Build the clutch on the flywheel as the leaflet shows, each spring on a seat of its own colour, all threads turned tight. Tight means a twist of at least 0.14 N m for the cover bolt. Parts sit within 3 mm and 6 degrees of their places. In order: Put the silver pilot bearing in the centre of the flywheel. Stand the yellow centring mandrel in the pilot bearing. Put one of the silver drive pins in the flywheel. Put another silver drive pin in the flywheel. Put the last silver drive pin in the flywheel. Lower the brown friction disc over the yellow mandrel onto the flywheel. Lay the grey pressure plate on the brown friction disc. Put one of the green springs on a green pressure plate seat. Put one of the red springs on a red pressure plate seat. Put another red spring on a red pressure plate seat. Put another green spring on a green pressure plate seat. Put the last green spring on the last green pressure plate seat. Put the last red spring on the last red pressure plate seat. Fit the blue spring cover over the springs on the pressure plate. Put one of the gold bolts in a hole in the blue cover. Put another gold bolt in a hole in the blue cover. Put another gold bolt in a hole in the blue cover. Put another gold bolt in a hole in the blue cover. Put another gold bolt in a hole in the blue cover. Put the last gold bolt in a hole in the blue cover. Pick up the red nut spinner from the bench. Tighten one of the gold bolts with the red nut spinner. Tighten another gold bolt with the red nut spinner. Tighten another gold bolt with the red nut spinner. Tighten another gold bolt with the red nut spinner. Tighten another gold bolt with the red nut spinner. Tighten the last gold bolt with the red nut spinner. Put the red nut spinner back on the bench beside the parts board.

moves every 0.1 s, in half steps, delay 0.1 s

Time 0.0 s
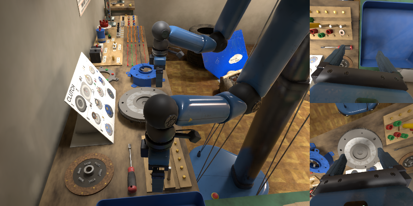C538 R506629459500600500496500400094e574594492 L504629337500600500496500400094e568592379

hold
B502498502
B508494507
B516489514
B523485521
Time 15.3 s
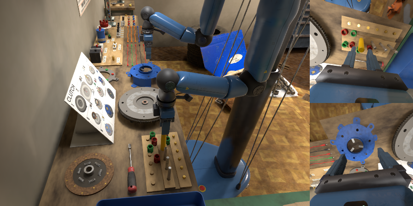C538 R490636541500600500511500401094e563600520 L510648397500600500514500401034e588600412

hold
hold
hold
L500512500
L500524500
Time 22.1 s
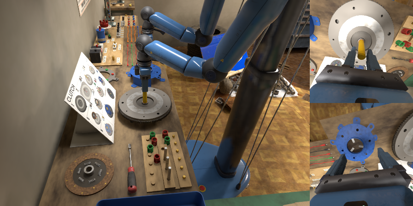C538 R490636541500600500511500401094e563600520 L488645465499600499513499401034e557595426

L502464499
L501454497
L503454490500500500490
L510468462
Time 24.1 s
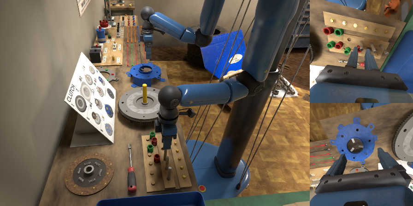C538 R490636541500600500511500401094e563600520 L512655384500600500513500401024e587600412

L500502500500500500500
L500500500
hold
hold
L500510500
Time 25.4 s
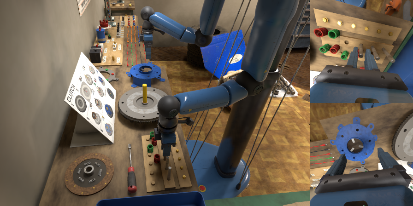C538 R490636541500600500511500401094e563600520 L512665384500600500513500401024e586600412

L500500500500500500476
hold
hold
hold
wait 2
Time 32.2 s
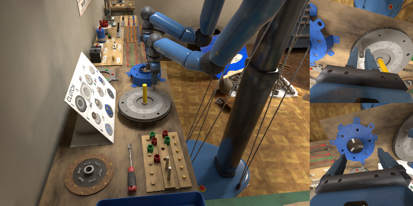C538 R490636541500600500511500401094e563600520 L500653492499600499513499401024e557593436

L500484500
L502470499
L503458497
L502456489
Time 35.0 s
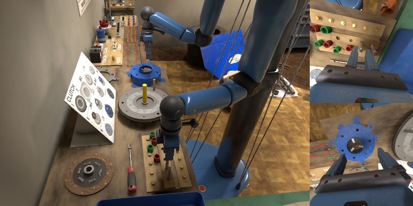C538 R490636541500600500511500401094e563600520 L514656373500600500513500401024e583600411

hold
L500510500
L500522500
L500526500
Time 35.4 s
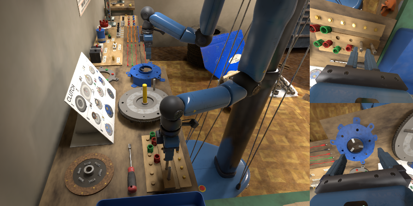C538 R490636541500600500511500401094e563600520 L513657373500600500513500401024e583600411

L498526501
L498526501
L500522500
L500512500
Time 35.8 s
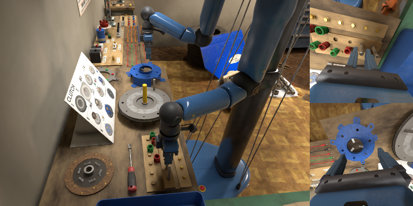C538 R490636541500600500511500401094e563600520 L513663373500600500513500401024e583600411

hold
hold
L500500500498500501476
hold
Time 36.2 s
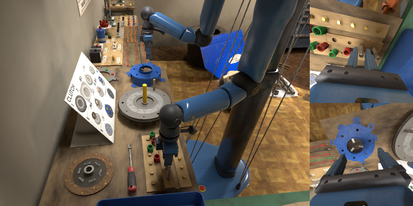C538 R490636541500600500511500401094e563600520 L513665373500600500513500401024e583600411

hold
hold
hold
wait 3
L500484500
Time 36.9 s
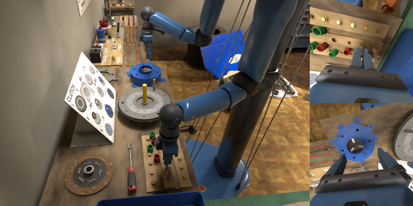C538 R490636541500600500511500401094e563600520 L513665373500600499513499401011e583600411

L500470500
L500464500
L498464505
L482468532
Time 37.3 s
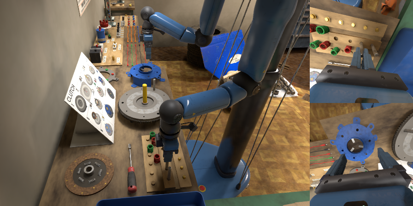C538 R490636541500600500511500401094e563600520 L513660373500600499513499401011e583600411

L463472562
L447476589
L438478604
L434482611
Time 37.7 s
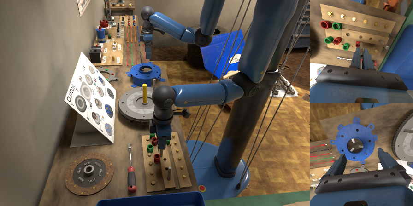C538 R490636541500600500511500401094e563600520 L506653385500600499513499401011e581600410

L432482612
L435482613
L434482611
L434484611
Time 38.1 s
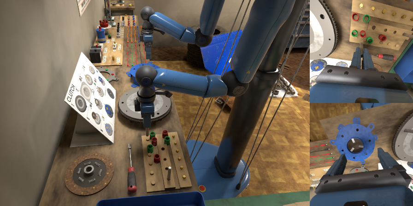C538 R489636541500600500511500401094e563600520 L493650406500600499513499401011e570599411

L432486612
L433490614
L433492614
L432494612
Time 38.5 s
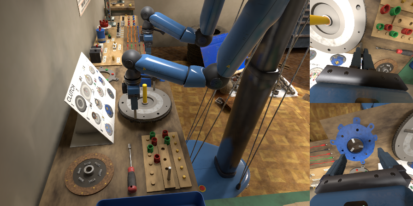C538 R490636541500600500511500401094e563600520 L476647434500600499513499401011e554595417

L435496609
L445496595
L457498573
L475506541
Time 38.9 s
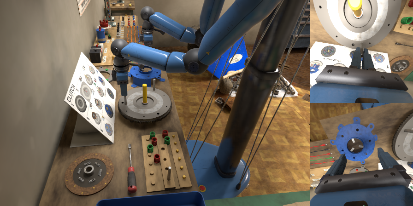C538 R489636541500600500511500401094e563600520 L463646457500600499513499401011e537586429

L490510514
L498508501
hold
hold
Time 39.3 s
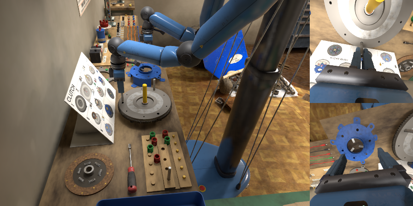C538 R489636541500600500511500401094e563600520 L459648462500600499513499401011e533582432

hold
hold
hold
hold
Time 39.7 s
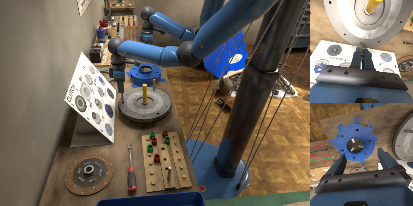C538 R490636541500600500511500401094e563600520 L459648462500600499513499401011e533582432

hold
L501500497
L500506500501500502500
L500510500
L500510500
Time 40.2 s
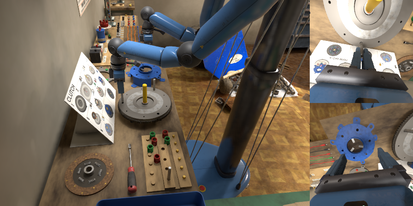C538 R490636541500600500511500401094e563600520 L459648462499600500513500401011e533582432

L500508500
L500508500
L500510500
L500510500
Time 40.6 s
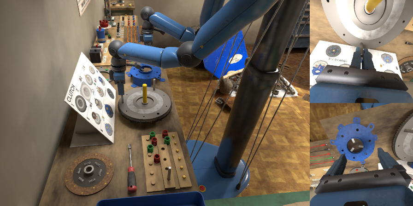C538 R489636541500600500511500401094e563600520 L459651462499600500513500401011e533582432

L500508500
L500508500
L500506500
L500502500
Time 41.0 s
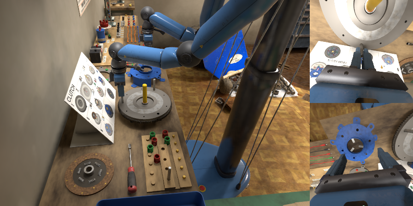C538 R490636541500600500511500401094e563600520 L459653462499600500513500401011e532582432

hold
hold
L500500500500500500513
hold
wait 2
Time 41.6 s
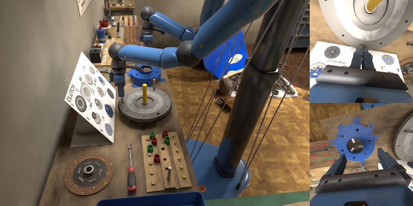C538 R490636541500600500511500401094e563600520 L459653462499600500513500401014e532582432

hold
L502498499
hold
hold
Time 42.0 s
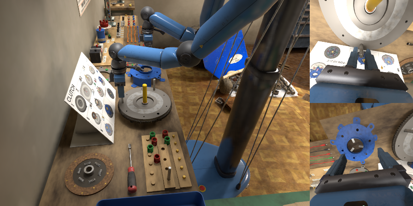C538 R490636541500600500511500401094e563600520 L459653462499600500513500401024e532582432

L500500500
hold
hold
L500484500
L502468499
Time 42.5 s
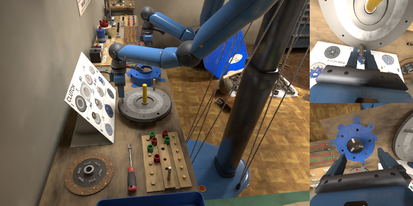C538 R490636541500600500511500401094e563600520 L459653462499600500513500401024e532582432

L503458497
L507456489
L519468465
L535488438
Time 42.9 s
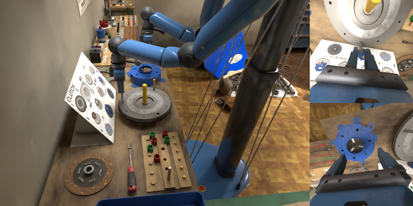C538 R490636541500600500511500401094e563600520 L460645461499600500513500401024e534583431

L549504412
L555510395
L559512389
L560514391
